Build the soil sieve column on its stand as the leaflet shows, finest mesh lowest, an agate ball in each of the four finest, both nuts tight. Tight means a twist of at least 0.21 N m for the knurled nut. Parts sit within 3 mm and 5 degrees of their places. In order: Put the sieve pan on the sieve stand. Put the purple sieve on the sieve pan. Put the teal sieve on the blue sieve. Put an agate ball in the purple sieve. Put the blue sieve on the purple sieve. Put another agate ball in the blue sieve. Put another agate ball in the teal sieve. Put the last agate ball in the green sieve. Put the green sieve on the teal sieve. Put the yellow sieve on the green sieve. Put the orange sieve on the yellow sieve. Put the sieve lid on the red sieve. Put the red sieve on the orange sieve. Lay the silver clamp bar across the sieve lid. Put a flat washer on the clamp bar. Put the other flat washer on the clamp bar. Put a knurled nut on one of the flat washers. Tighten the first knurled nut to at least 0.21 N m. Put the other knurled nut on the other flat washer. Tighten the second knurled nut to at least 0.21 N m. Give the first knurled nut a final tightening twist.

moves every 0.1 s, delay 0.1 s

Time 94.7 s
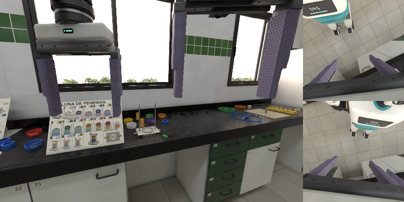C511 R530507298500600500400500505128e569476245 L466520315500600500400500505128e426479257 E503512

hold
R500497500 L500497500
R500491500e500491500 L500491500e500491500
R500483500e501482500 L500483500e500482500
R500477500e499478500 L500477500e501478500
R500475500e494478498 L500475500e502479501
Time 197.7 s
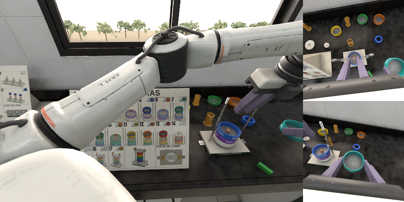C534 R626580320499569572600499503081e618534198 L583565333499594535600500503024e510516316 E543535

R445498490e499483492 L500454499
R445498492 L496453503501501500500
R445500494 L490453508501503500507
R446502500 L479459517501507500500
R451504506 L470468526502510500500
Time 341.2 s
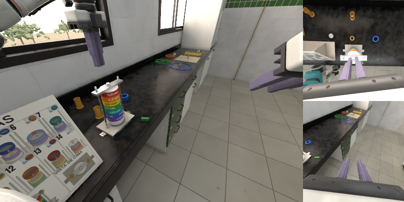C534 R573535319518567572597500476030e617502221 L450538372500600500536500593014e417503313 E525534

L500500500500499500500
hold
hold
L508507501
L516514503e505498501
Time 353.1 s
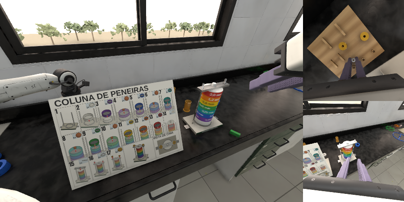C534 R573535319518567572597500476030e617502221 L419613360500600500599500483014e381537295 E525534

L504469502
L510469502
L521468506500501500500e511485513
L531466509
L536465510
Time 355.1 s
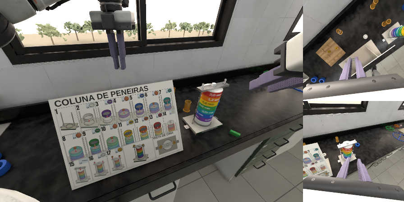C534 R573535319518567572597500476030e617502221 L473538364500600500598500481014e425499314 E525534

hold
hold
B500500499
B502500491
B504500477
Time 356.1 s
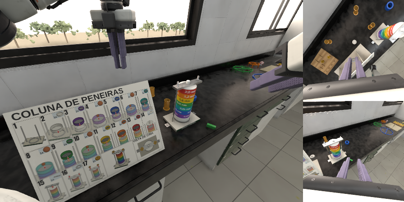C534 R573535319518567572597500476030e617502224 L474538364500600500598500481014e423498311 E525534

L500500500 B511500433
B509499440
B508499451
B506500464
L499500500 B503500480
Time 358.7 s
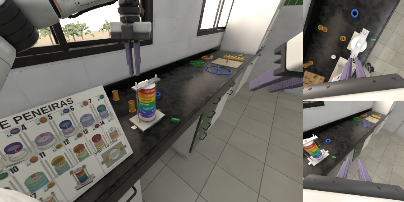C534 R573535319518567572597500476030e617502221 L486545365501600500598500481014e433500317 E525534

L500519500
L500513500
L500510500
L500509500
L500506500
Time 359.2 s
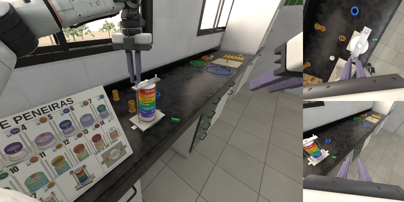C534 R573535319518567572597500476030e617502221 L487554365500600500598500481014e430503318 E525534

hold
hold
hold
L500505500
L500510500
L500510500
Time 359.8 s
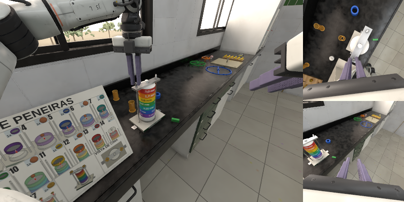C534 R573535319518567572597500476030e617502221 L487556365500600500598500481014e430504318 E525534

L500506500500500500510
L500503500
hold
hold
hold
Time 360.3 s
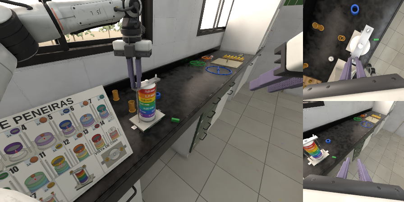C534 R573535319518567572597500476030e617502221 L487559365500600500598500481024e429505319 E525534

hold
L500498500
L500488500
L500476500
L500466501500499500500
L498463504501498500500e514484493
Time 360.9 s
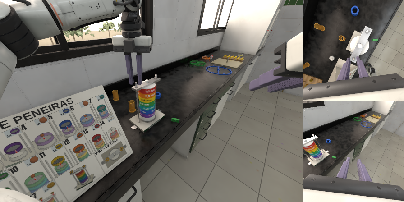C534 R573535319518567572597500476030e617502221 L487554365500600500598500481024e430504318 E525534

L494472511503494500500e510487494
L489484517505489500500
L482492515503487500500
L475495510500486500500
L470494502498485500500
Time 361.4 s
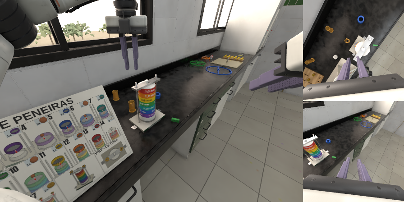C534 R573535319518567572597500476030e617502221 L482541371500600505600500496024e433499316 E525534

L469493496497485500500
L475494493497488500500
L482496495498491500500
L491499497499495500500
hold
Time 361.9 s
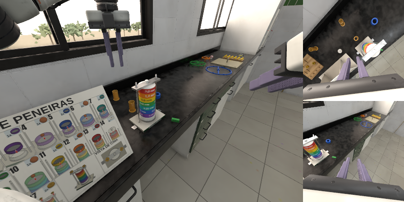C534 R573535319518567572597500476030e617502221 L468538370500600501598500520024e426499314 E525534

L500500500
hold
B500500501
B498500509
B496500523
L498500500 B493500539
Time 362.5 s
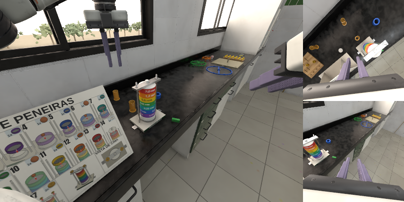C534 R573535319517567572597500476030e617502221 L467538370500600500598500521024e425499314 E525534

R498500500 B491500552
R498500501 L498500500 B489499562
L499499499 B489499567
B489499568
B489499565
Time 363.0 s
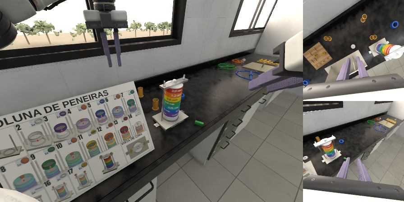C534 R573535320518567572597500476030e617502222 L467538370500600500598500521024e425499314 E525534

B490499558
B492500547
B494500533
R501500500 B497500517
L502500500
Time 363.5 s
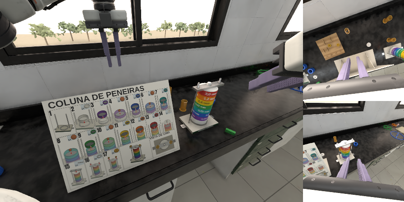C534 R573535319518567572597500476030e617502222 L467538370501600500598499521024e425499314 E525534

R502500499 L503500501
hold
hold
hold
hold
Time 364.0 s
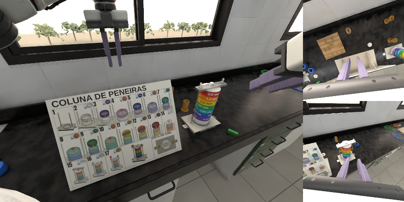C534 R573535319518567572597500476030e617502221 L467538370500600500598500521024e426499314 E525534

hold
L496506501500496500500
L491514503500491500519
L485522505500487500500
L481527506500484501500
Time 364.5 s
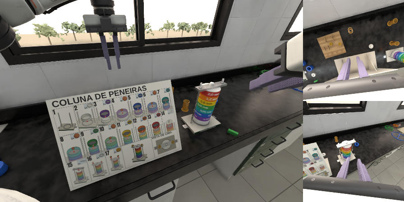C534 R573535319517567572597500476030e617502221 L465542371500600500596500529024e423500314 E525534

L479530506500482501500
L479531505500481500500
L479530505500481500500
L479529505500481500500
L479529505500481500500
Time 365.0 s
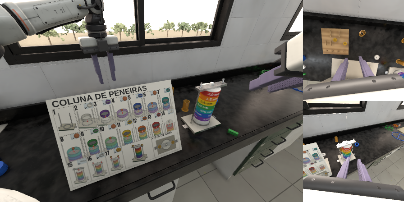C534 R573535319517567572597500476030e617502221 L452559374499600500577500563043e411509314 E525534

L479529505500482500500
L478529504500482500500
L478528503500481500500
L477527502500481500500e485510494
L476527501500482500500e484513493
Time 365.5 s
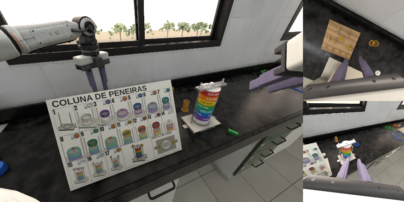C534 R573535319517567572597500476030e617502221 L441574376499600500553501585043e405515312 E525534

L476526500500482500500e484517494
L476526500500482500500
L475525499500481500500
L475525499500481500500
L475526499500482500500e487518493
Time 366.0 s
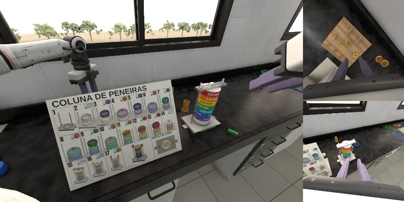C534 R573535319517567572597500476030e617502221 L428588376500600500521500598043e397522309 E525534

L475526499500482500500
L474525498500481500500
L476523498501482500500
L481519499501486500500
L487513499500491500500
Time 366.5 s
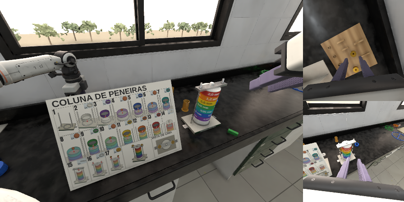C534 R573535319517567572597500476030e617502221 L415601376500600500487500599043e390530305 E525534

L493507499500495501500
hold
L500500500500500500500
hold
hold
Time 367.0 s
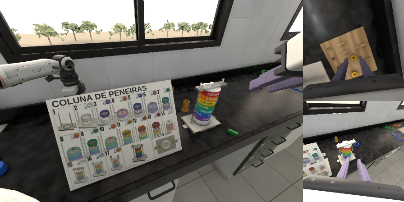C534 R573535319518567572597500476030e617502221 L412604375500600500480500598043e389531304 E525534

L501509501500500500497
L501517501
L500518500
L500513500
L500507500
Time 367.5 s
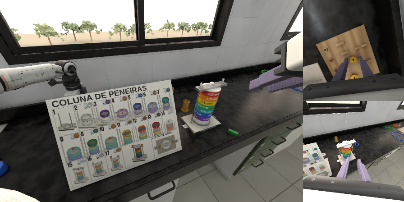C534 R573535319518567572597500476030e617502221 L412610376500600500480500598040e389532305 E525534

hold
hold
L500500500500500500496
hold
L500500500500500500496
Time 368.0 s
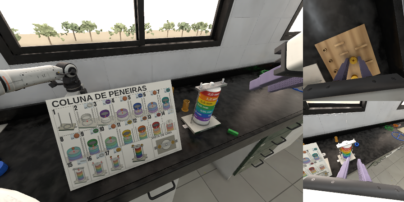C534 R573535319518567572597500476030e617502221 L412611376500600500480500598036e389533305 E525534

hold
L500500500500500500496
hold
L500500500500500500496
hold
L500500500500500500496
L500500500500500500505
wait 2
L500488500
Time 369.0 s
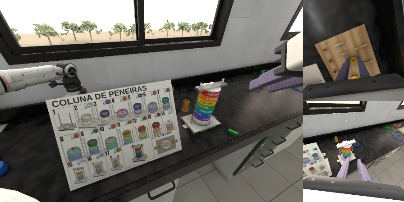C534 R573535319518567572597500476030e617502221 L412611376500600500480500598029e389533305 E525534

L501475500
L505464501
L509460501500498500500
L517458502500496500500
L524458502499495500500
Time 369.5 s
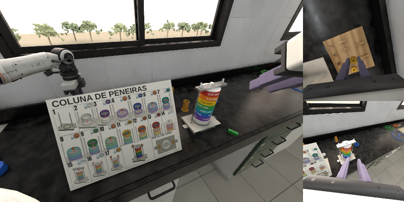C534 R573535319518567572597500476030e617502221 L415595376500600500478500598029e390530305 E525534

L527458501499495501500
L527458500500495500500
L526458498500494500500
L526458497500494500500e516478506
L526458497500495500500
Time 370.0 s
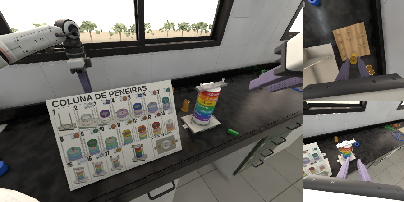C534 R573535319518567572597500476030e617502221 L429572376500600500468500595029e397522309 E525534

L525457496500495500500
L525457496499495500500
L525458496500495500500
L524459496500495500500
L522462495500496500500e524474500
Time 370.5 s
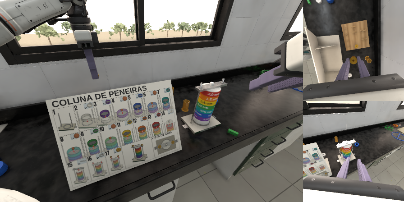C534 R573535319518567572597500476030e617502221 L443549373500600500459500591029e408510312 E525534

L517471496500497500500e520477498
L510481498500498500500
L504492500
hold
L500500500
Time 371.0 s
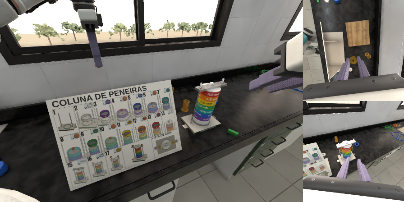C534 R573535319518567572597500476030e617502221 L449538372500600500455500589029e417501312 E525534

hold
B500500499
B501500493
L500500500500499500500 B503500483
B504500470
R502500500 L502500500 B506500458
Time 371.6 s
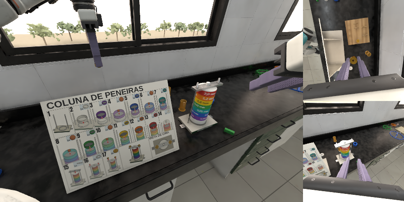C534 R573535319518567572597500476030e617502222 L450538372500600500455500589029e416501311 E525534

L502500500 B507500447
R501500499 B509499438
L502500500500501500500 B510499432
B510499427
B510499424
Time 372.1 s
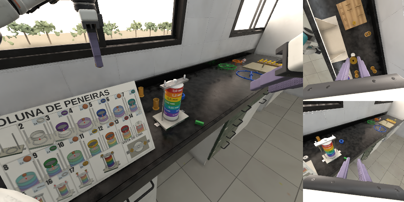C534 R573535319518567572597500476030e617502224 L450538372500600499455501590029e414501310 E525534

R500500499 L500499500 B510499424
L500499500501500500500 B510500426
B510500430
B509500436
L499500500 B508499444
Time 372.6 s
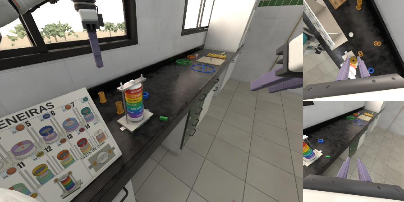C534 R573535319517567572597500476030e617502223 L450538372500600500455500590029e415501310 E525534

B507499454
B505500465
R499500501 L499500500 B503500477
R498499501 B501500489
L498499499
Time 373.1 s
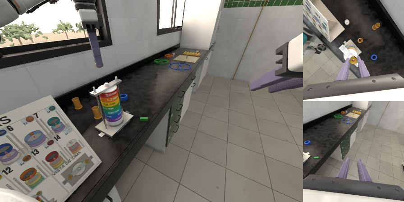C534 R573535319517567572597500476030e617502221 L450538372500600500455500590029e417501312 E525534

R499500500
L499500500
hold
hold
L500500500500499500500
